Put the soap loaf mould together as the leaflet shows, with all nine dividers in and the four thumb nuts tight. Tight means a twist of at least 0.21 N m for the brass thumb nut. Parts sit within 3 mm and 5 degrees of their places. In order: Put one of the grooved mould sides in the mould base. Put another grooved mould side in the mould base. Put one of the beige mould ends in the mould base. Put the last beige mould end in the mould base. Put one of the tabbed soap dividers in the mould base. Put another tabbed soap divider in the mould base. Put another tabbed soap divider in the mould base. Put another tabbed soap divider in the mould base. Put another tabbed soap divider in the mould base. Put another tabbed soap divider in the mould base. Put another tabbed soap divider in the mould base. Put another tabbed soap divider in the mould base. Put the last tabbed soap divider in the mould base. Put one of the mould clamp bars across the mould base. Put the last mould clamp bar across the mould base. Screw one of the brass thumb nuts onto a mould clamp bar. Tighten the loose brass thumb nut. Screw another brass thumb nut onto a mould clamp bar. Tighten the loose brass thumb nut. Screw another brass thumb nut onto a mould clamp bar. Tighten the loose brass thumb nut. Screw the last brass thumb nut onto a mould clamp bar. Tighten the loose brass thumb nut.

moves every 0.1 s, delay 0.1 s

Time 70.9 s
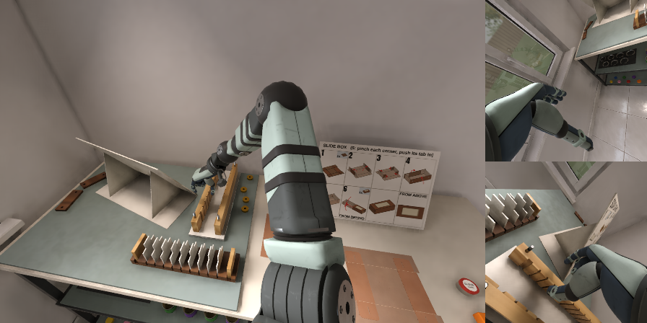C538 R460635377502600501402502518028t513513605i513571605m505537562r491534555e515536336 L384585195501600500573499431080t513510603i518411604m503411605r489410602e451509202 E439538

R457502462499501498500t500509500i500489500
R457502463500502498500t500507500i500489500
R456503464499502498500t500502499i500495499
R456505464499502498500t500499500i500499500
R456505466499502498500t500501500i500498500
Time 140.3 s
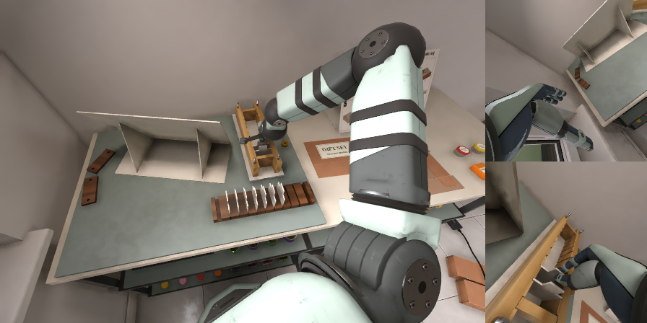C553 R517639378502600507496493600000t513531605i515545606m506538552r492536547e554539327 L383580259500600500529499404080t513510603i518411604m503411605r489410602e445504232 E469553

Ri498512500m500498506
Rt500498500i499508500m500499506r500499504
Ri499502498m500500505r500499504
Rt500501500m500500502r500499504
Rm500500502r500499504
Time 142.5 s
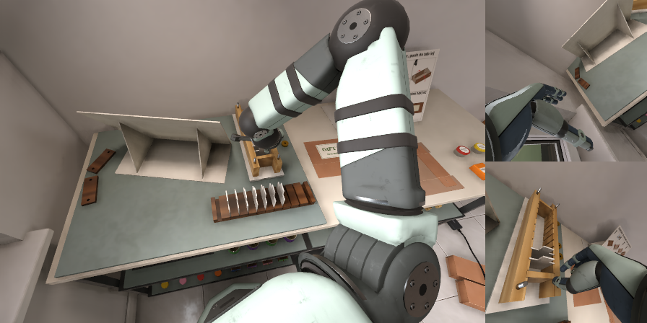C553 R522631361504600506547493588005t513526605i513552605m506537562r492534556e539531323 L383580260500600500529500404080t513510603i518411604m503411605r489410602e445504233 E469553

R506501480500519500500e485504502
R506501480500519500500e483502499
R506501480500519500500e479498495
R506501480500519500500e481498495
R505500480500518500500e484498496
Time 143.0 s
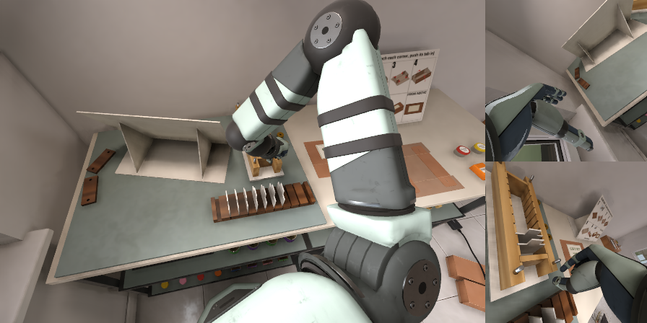C553 R525632351505600504575493566005t513526605i513552605m506537562r492534556e531531321 L384580260500600500529499404080t513510603i518411604m503411605r489410602e445504232 E469553

R506501480500518500500e484498495
R506501481500519500500e487498495
R506500481500519500500
R506501480500518500500
R506501480500518500500
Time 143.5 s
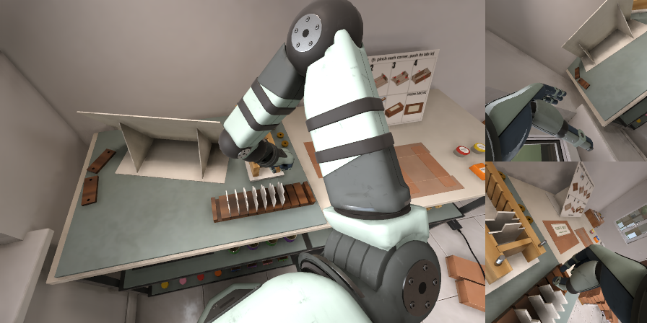C553 R528633341506600503592494538005t513526605i513552605m506537562r492534556e526530320 L384580260501600500529499404080t513510603i518411604m503411605r489410602e445504233 E469553

R506501481500519500500
R506501481500519500500
R505502483500516500500
R504504487500511500500
R503504492500506500500
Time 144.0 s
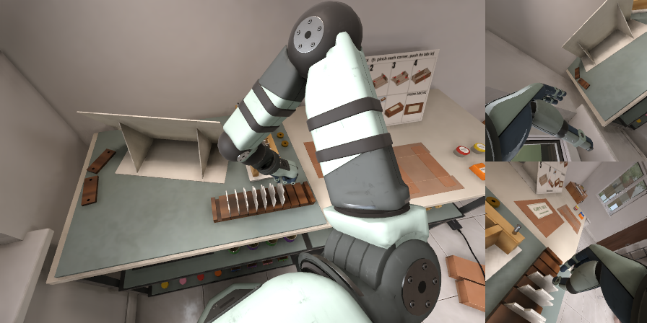C553 R530634332506600502599494509005t513526605i513552605m506537562r492534556e527532321 L383580260500600500529500404080t513510603i518411604m503411605r489410602e445504233 E469553

hold
R501500498
hold
hold
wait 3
R500506500
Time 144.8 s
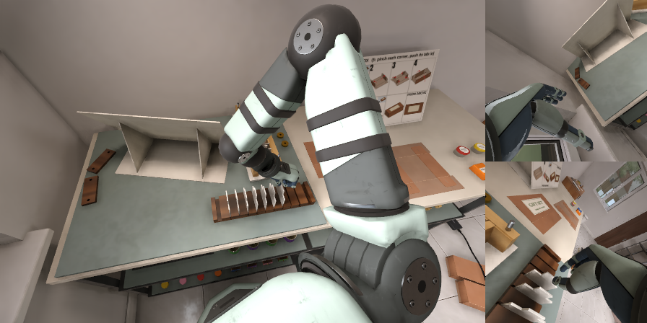C553 R531635331506600502600494507005t513526605i513552605m506537562r492534556e527532322 L383580260500600500529500404080t513510603i518411604m503411605r489410602e445504233 E469553

R501512500500500501500
R501514499
R501512499
R500509499
R500505499
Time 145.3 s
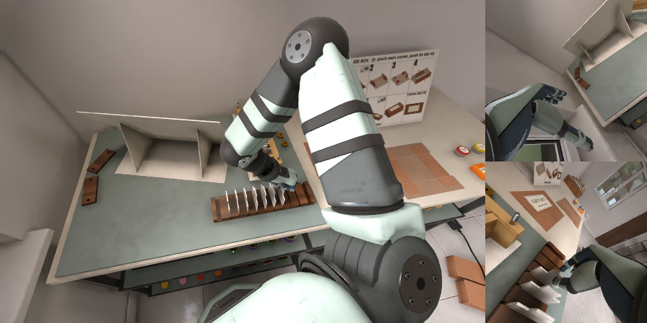C553 R531641332505600502600495507005t513526605i513552605m506537562r492534556e525537324 L383580260500600500529499404080t513510603i518411604m503411605r489410602e445504232 E469553

hold
hold
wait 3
Rt500505499i501497500
Rt500506499i501495500
Rt500506500
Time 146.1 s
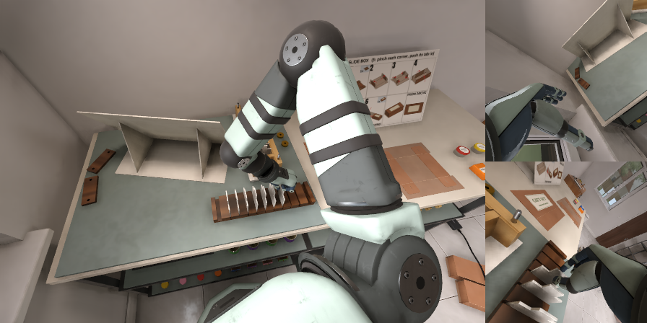C553 R530642332505600502600495507001t513530604i514550605m506537562r492534556e525537324 L383580260500600500529500404080t513510603i518411604m503411605r489410602e445504233 E469553

Ri500495500
Rt500503500i500495500
Rt499505500i500495500
Rt500502499i501498499
Rt500507497i501494497m500500499r500500499
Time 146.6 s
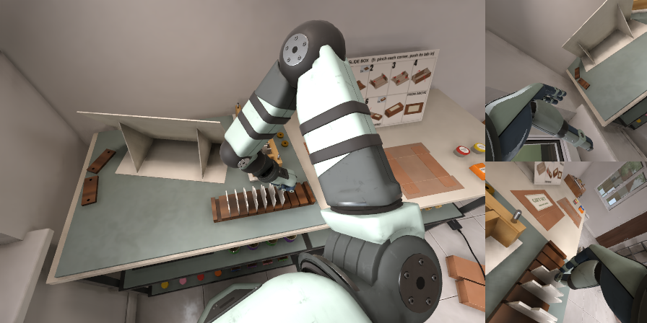C553 R531642332505600502600495507000t513533605i513546606m506537562r492534556e525537324 L383580260500600500529500404080t513510603i518411604m503411605r489410602e445504233 E469553

R501500499t501509496i502490496m500500497r500500497
Rt501511496i501493496
Rt501513496i501492497m500500497
R501492499t502514496m500500497r500500498
R501480500t502512497r500500498
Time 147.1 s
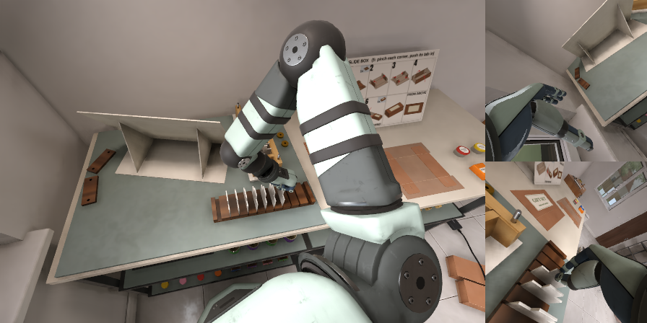C553 R531640331505600502600495507000t512535604i514546606m506537558r492534552e526537324 L384580259501600500529499404080t513510603i518411604m503411605r489410602e445504232 E469553

R502471501500498500500
R503471503500493500500t502510497i502488496m500500497r500500498
R505475504499488500500
R506481505499485500500e511485491
R506486506499483500500m500500498r500500498e510489493
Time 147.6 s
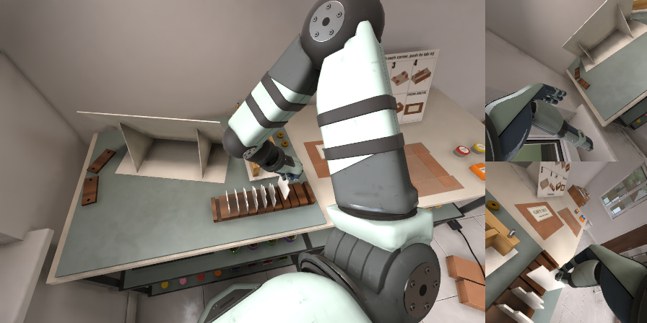C553 R532628334505600501597495522000t513535605i514545606m506537555r492534550e531526318 L383580260500600500529500404080t513510603i518411604m503411605r489410602e445504233 E469553

R505488507499481500500e510489492
R506488507500481499500e510490492
R506487507500482499500m500501499r500501499
R505488508500482500500
R504489509499482500500
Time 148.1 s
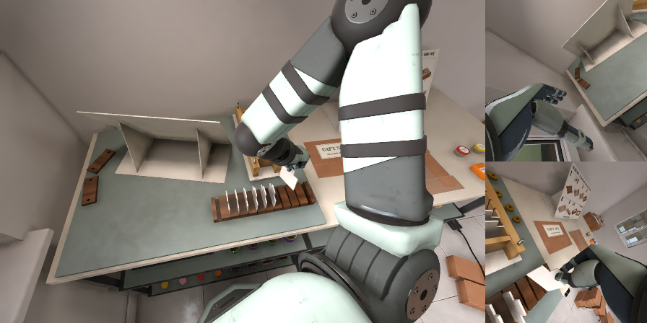C553 R535621338506600502584494553000t513535605i514545606m506538553r492535548e538520314 L383580260501600500529500404080t513510603i518411604m503411605r489410602e445504233 E469553

R504489509499481499500
R503489510500481499500r499501499
R501490511500482500500
R500491511500482500500
R499491514500481500500
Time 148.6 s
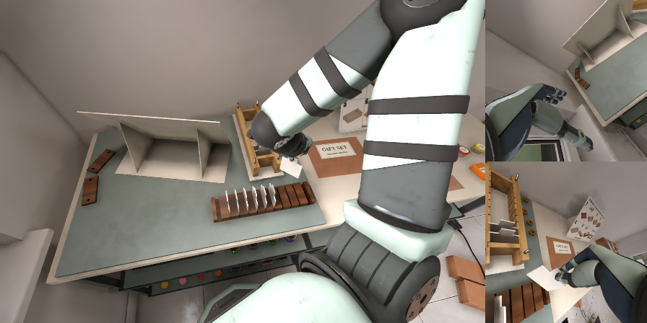C553 R536616344506600503561494579000t513535605i514545606m506538553r491536547e548516310 L383580260500600500529500404080t513510603i518411604m503411605r489410602e445504233 E469553

R497491519500481500500
R493491527500481500500
R487493535500482499500e519510506
R482496539501481499500e512513511
R478500539501481499500
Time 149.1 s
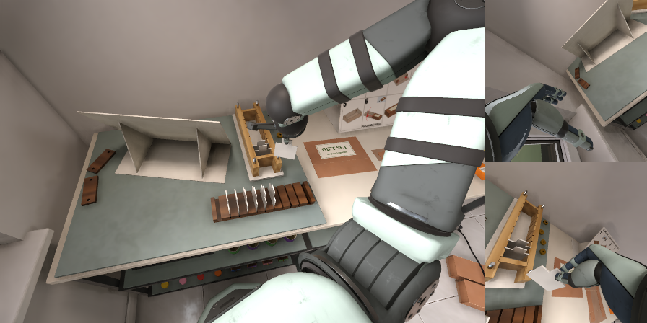C553 R531612360507600505532493595000t513535605i514545606m506538553r491536547e559519311 L383580260500600500529500404080t513510603i518411604m503411605r489410602e445504233 E469553

R476503538501481500500
R475505537500481500500
R476505536501482499500
R478506533501483499500
R482510526501486500500
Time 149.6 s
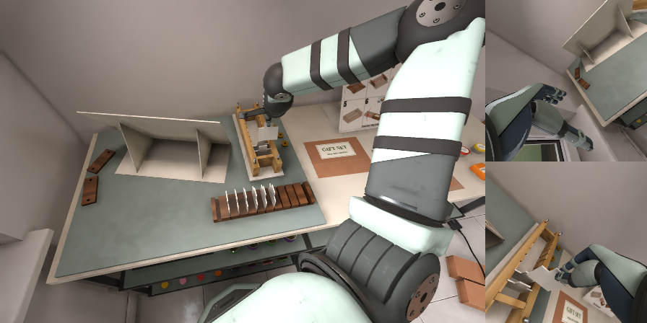C553 R518615379507599507499493600000t513535605i514545606m506538553r491536547e557526318 L383580260500600500529500404080t513510603i518411604m503411605r489410602e445504232 E469553

R489514515501492500500
R494516507
R497513502500499501500
R499509499
hold
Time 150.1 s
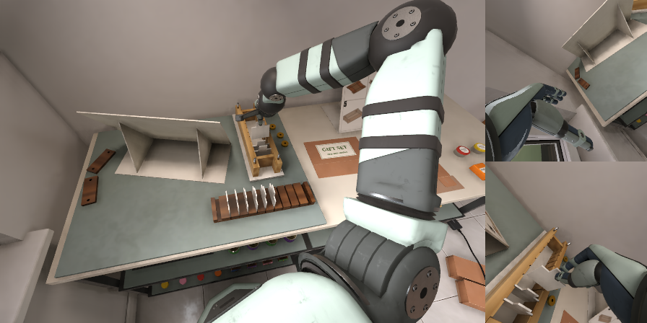C553 R515622384506600508492493599000t513535605i514545606m506538553r491536547e555531322 L384580259500600500529499404080t513510603i518411604m503411605r489410602e445504232 E469553

hold
hold
R500499499
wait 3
R499499498502499500500
R498498497503498500500
R498499496503498500500
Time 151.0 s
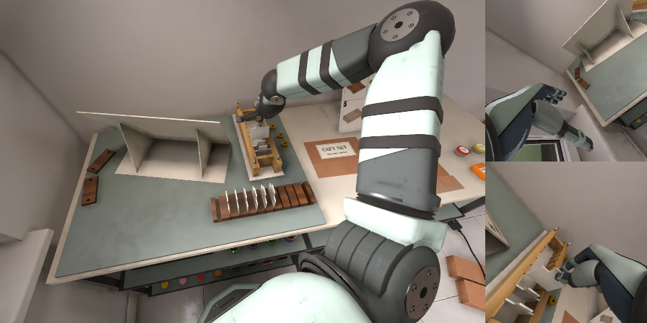C553 R515622384506599509491491599000t513535605i514545606m506538553r491536547e555531322 L383580259500600500529499404080t513510603i518411604m503411605r489410602e445504232 E469553

R499500497
R500501498
hold
hold
hold
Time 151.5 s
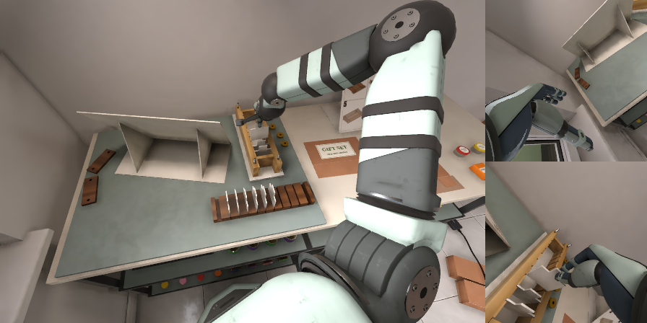C553 R514623384506599511489489599000t513535605i514545606m506538553r491536547e555531322 L383580259500600500529499404080t513510603i518411604m503411605r489410602e445504232 E469553

hold
R500500499
R501501500500499499500
R501502500
R500502499
R500502499
R499502499
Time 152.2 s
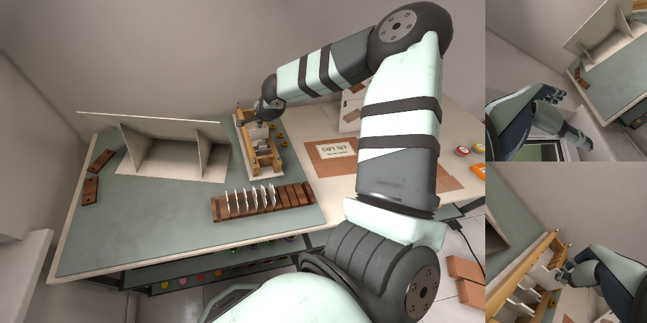C553 R514624384507599511489490599000t513535605i514545606m506538553r491536547e555532323 L383580259500600500529499404080t513510603i518411604m503411605r489410602e445504232 E469553

R499502499
R499502498
R500502498t503510496i502489496
R500503499
R501502499
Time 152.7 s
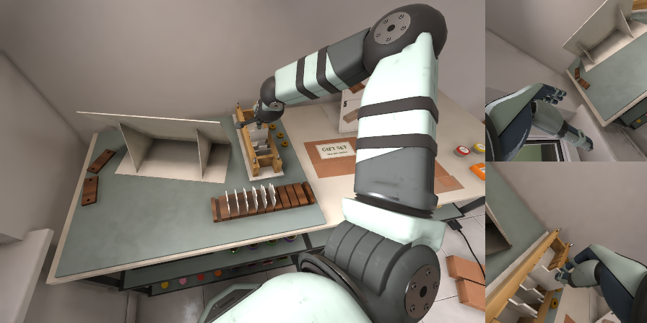C553 R514626384507599511489490599000t513534605i514545606m506538553r491536547e554533323 L383580259500600500529500404080t513510603i518411604m503411605r489410602e445504232 E469553

hold
hold
R500499499
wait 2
R501507499500500501500
R502515499500500503500
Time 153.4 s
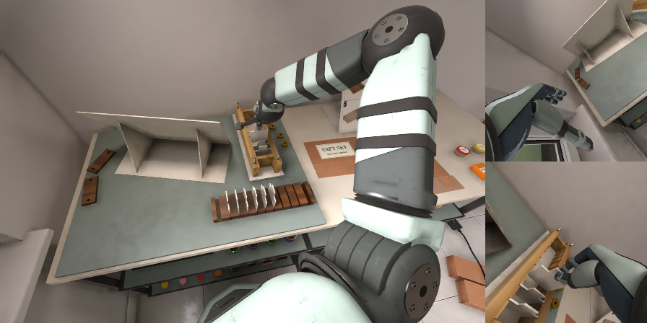C553 R514626384506599511488490599000t513534605i514545606m506538553r491536547e554534324 L383580259500600500529500404080t513510603i518411604m503411605r489410602e445504232 E469553

R503519499500500503500
R503519499500500503500
R503519499500500503500
R502517499500499503500
R501512499
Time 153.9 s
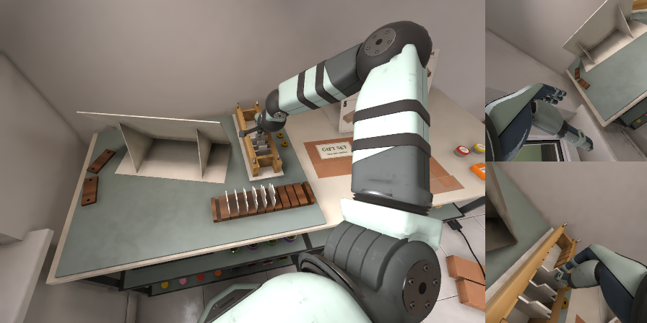C553 R515637384501599511489489599000t513534605i514545606m506538553r491536547e556540327 L383580259500600500529499404080t513510603i518411604m503411605r489410602e445504232 E469553

R501506498e502508503
R500502498
hold
R500499499
hold
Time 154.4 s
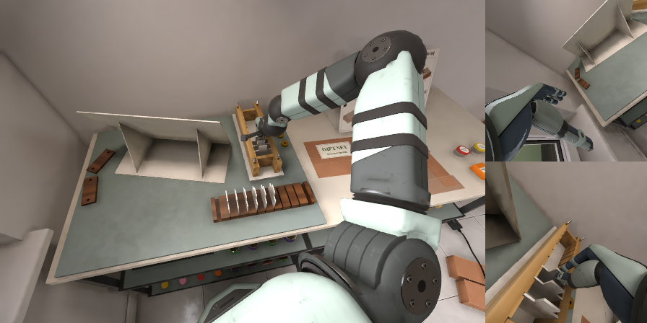C553 R515639384500599511488489599000t513534605i514545606m506538553r491536547e557542328 L383580259500600500529500404080t513510603i518411604m503411605r489410602e445504232 E469553

hold
Rt501505498i501494498
Rt499500500i500500501
Rt500499500
Ri500501500
Rt501499500
Ri500502500
Rt501495500i499509500
Rt500492499i498511498m500499504r500499504
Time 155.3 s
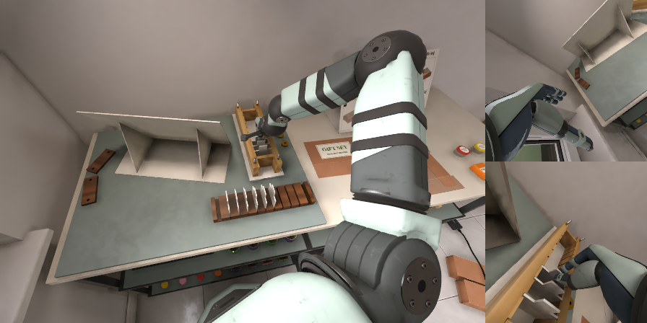C553 R515639384500599511488489599000t513532605i514546606m506538553r491536547e557542328 L383580259500600500529499404080t513510603i518411604m503411605r489410602e445504232 E469553

Rt500494499i499508497m500500505r501498505
Rt499497500i499502499m500499506r501498506
Ri500499501m500500502r500499505
Rm500500502
Rm499500502r500500502
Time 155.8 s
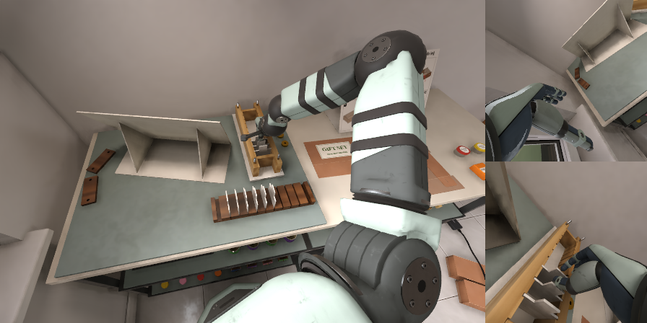C553 R515639384500599511488489599006t513527604i513554605m506537558r492534554e557542328 L383580259500600500529499404080t513510603i518411604m503411605r489410602e445504232 E469553

Rt499499500i500499500
Rm500500502r500500501
Rt499498500m500500502
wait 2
R501491497m500500501
R501478495
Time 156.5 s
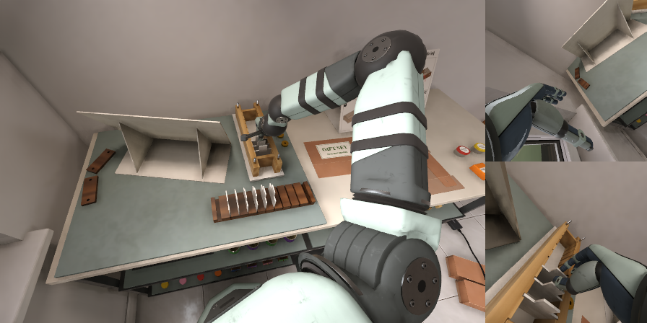C553 R515638384500599511488490599005t513527604i513553605m505537562r491534555e557541327 L383580259500600500529499404080t513510603i518411604m503411605r489410602e445503232 E469553

R501474490499504500500
R501481483499511500500t500500501
R502490479499517500500t500501500
R503497478500519500500
R503500478500520500500
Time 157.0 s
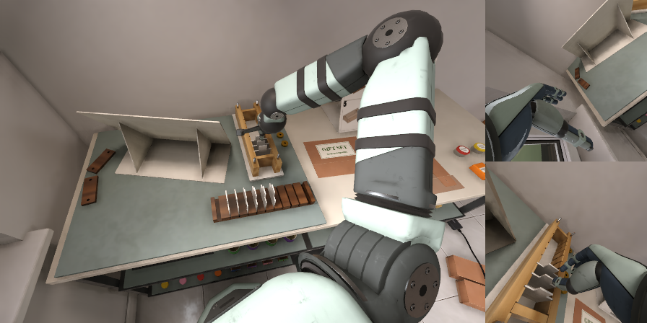C553 R517631375502600509512490599005t512526605i513552605m505537562r491534555e553534324 L383580260500600500529499404080t513510603i518411604m503411605r489410602e445504233 E469553

R503501478499520500500
R504501477499520500500
R504501477499520500500
R504501477500520500500
R503500477500520500500
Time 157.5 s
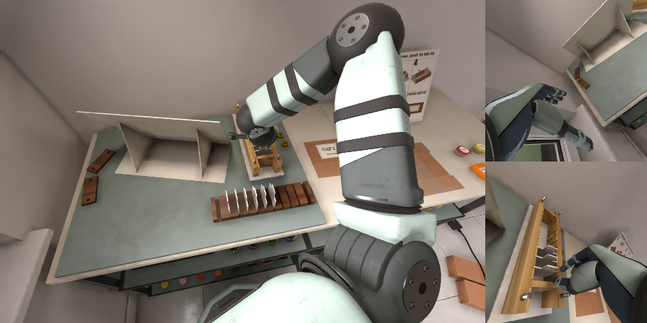C553 R518631364504600508543491590005t512527604i513552605m505537562r491534555e539533324 L383580259500600500529500404080t513510603i518411604m503411605r489410602e445504232 E469553

R503501477499520500500
R504501478499520500500e475498495
R504501478500520500500e473495492
R504501477500519500500e475495491
R503501477499519500500e482498494
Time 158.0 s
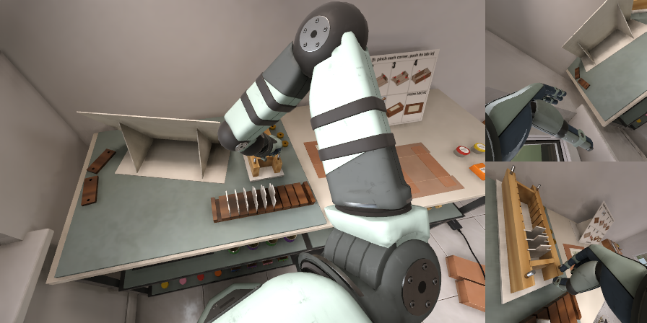C553 R520632353505600506572492569005t512527604i513552605m505537562r491534555e527531321 L384580260500600500529500404080t513510603i518411604m503411605r489410602e445504233 E469553

R504500478500520500500e487500496
R504501478500519501500e487498494
R504501478500519501500e488498494
R504500478500520500500
R503501477499520500500
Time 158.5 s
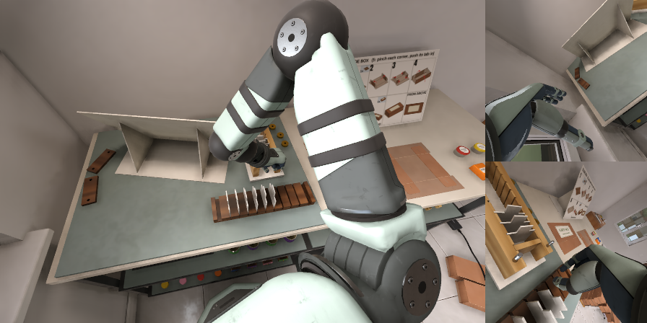C553 R522633341506600504592493539005t512527604i513552605m505537562r491534555e521530318 L384580260500600500529500404080t513510603i518411604m503411605r489410602e445504233 E469553

R503501477499519500500
R504501478500519500500
R504502481500516501500
R504504485500512501500
R502504491500507500500
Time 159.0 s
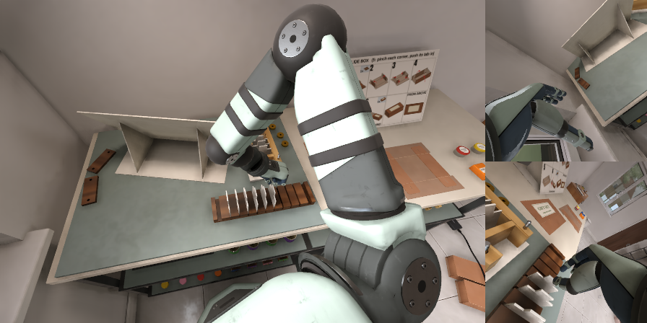C553 R523634331505600502599495509005t512527604i513552605m505537562r491534555e522532320 L384580260500600500529500404080t513510603i518411604m503411605r489410602e445504233 E469553

R501502496
hold
hold
R501500499
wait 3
R501506500
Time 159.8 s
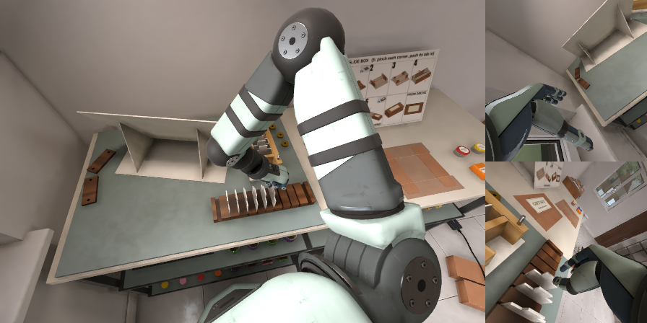C553 R523635330506600502600494507005t512527604i513552605m505537562r491534555e522533320 L383580260500600500529500404080t513510603i518411604m503411605r489410602e445504233 E469553

R501512500
R501514499
R501513499
R501510499
R501505499
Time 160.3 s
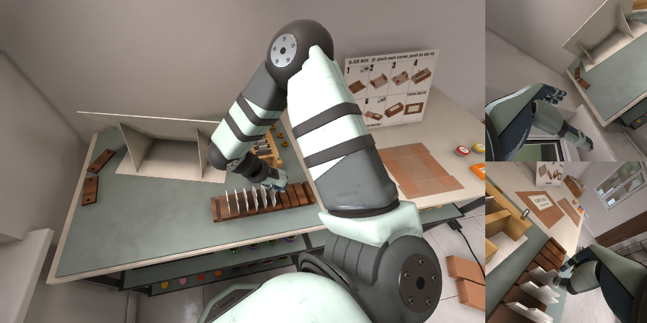C553 R524642330506600502600494507005t512527604i513552605m505537562r491534555e519538323 L384580260500600500529499404080t513510603i518411604m503411605r489410602e445504232 E469553

R501501499
hold
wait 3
Rt500503500i500496500
Rt500505500i500495500
Ri501495500
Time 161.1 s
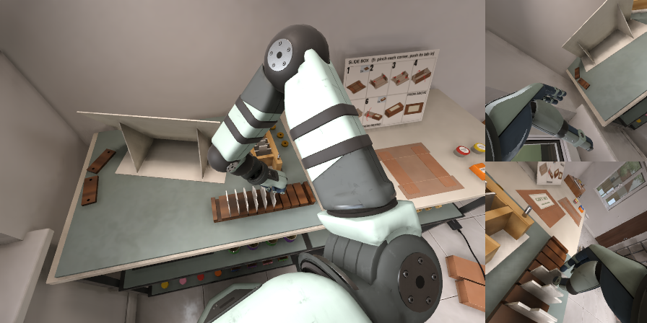C553 R524642330506600502600494507002t513529604i513550606m505537562r491534555e519538323 L384580260500600500529500404080t513510603i518411604m503411605r489410602e445504233 E469553

Rt500505500i501494500
Rt500504500i501494500
Rt500504500
Rt500502499
Rt501506498i501493498m500500499r500500499
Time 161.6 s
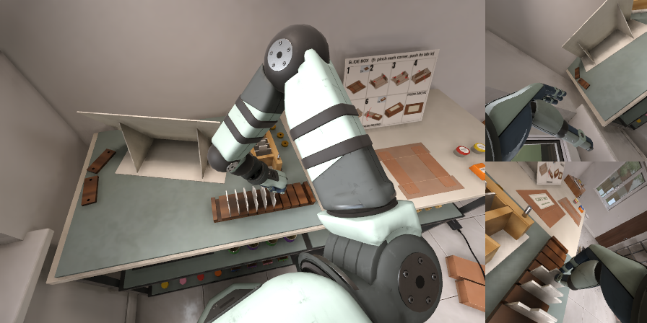C553 R524642330506600502600494507000t512532605i514545606m505537562r491534555e519538323 L384580260500600500529500404080t513510603i518411604m503411605r489410602e445504233 E469553

Rt501510496i501490496m500500497r500500497
Ri501491496
Rt501512496i502490496m500500497
R501493499m500500497r500500498
R501480500t502510497r500500498
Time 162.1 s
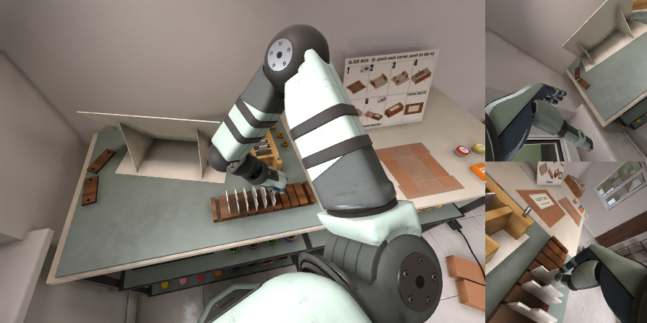C553 R524642330506600502600494507000t512533604i514544606m505537559r491534553e520537323 L384580260500600500529499404080t513510603i518411604m503411605r489410602e445504232 E469553

R502471501500498500500
R504470503499493500500t501510497m500500497r500500498
R506475506499488500500
R507481508499484500500r500501498
R507485508499482500500m500500498r500501498
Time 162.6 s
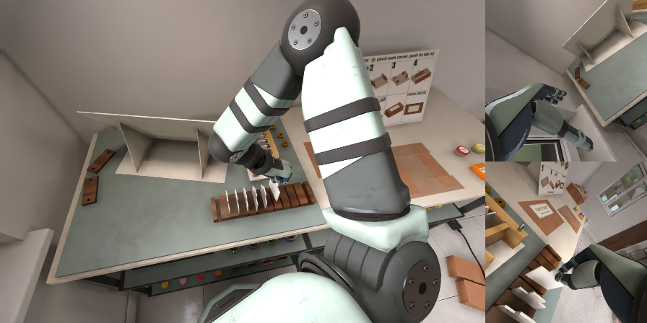C553 R525628332505600502598494519000t512534605i514544606m505537555r491534550e525526317 L384580260500600500529500404080t513510603i518411604m503411605r489410602e445504233 E469553

R508487508499482500500e512489494
R508488509500482500500e513491495
R507488510500481500500t502510496m500501499r500501499e514490494
R506488510500481499500e514491493
R506489511500482499500e516491494
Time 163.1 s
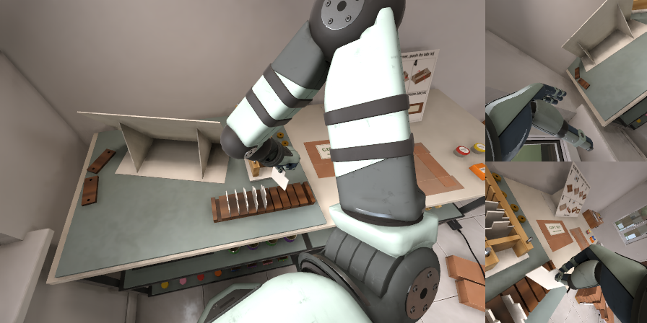C553 R529622337506600502586494551000t513534604i514544606m505538553r491535548e533520313 L383580260501600500529499404080t513510603i518411604m503411605r489410602e445504233 E469553

R505489512499482500500
R504489512499481500500
R503490513500481499500
R502491514500482499500
R501491517500482500500
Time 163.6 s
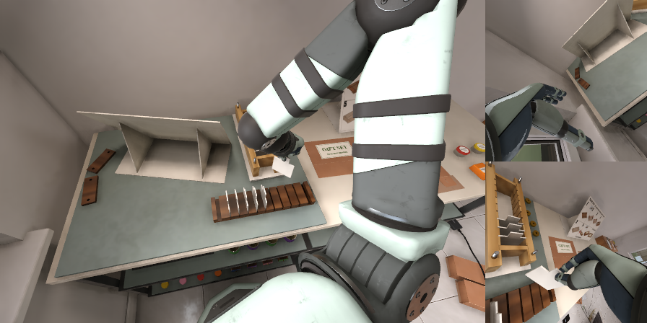C553 R531616344507600503564493577000t513534604i514544606m505538553r491536547e543516310 L383580260500600500529500404080t513510603i518411604m503411605r489410602e445504233 E469553

R499491522500481500500
R496491530500481500500
R491493539500481500500
R486496544501481499500
R482500545501481499500
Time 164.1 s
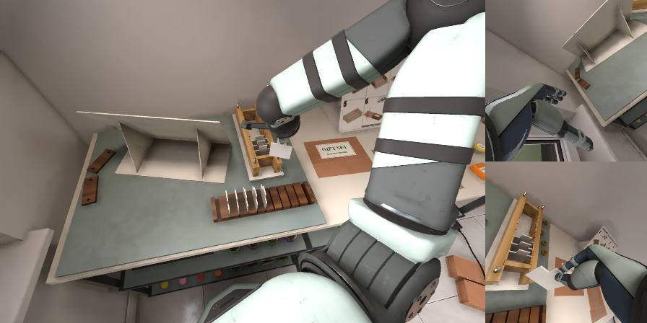C553 R528612361506600504535494594000t513534604i514544606m505538553r491536547e554519312 L383580260500600500529500404080t513510603i518411604m503411605r489410602e445504233 E469553

R479503543501481499500
R478505542501481499500
R479506540500482500500e499519517
R481507536500484500500e498519516
R485510528501487500500
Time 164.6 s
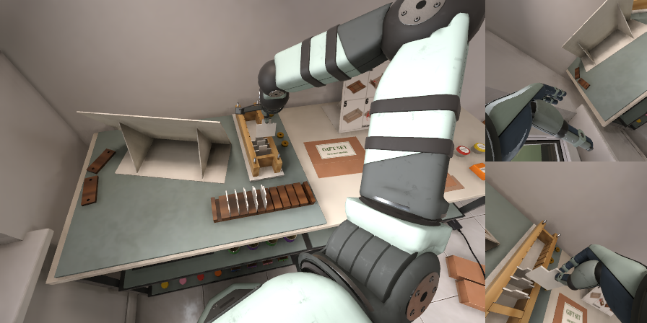C553 R517614383507600507503493600000t513534604i514544606m505538553r491536547e554527319 L383580260500600500529500404080t513510603i518411604m503411605r489410602e445504232 E469553

R490514517501492500500
R495515508
R497513502
R499509500
R500504498500499500500
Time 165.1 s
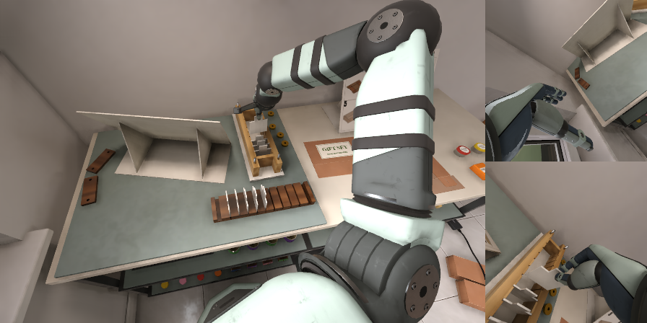C553 R513621390507599508493493599000t513534604i514544606m505538553r491536547e551532323 L384580259500600500529499404080t513510603i518411604m503411605r489410602e445503232 E469553

hold
hold
R500499499
hold
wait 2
R500499498502502500500
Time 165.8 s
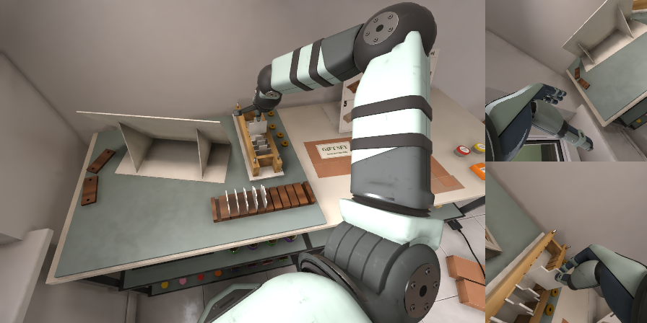C553 R513622390507599508492493599000t513534604i514544606m505538553r491536547e551532323 L383580259500600500529499404080t513510603i518411604m503411605r489410602e445503232 E469553

R500500498504503499500
R499501498503503499500
R499502499
R500501499501501500500
Rt503510497
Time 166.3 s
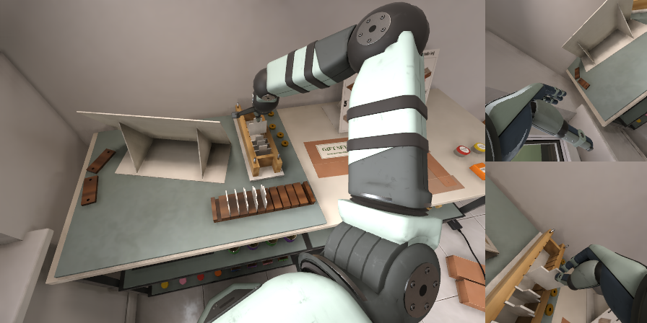C553 R513623390508599511496489599000t513534604i514544606m505538553r491536547e549533324 L384580259500600500529499404080t513510603i518411604m503411605r489410602e445503232 E469553

hold
hold
hold
R500500499
R501501498500499500500
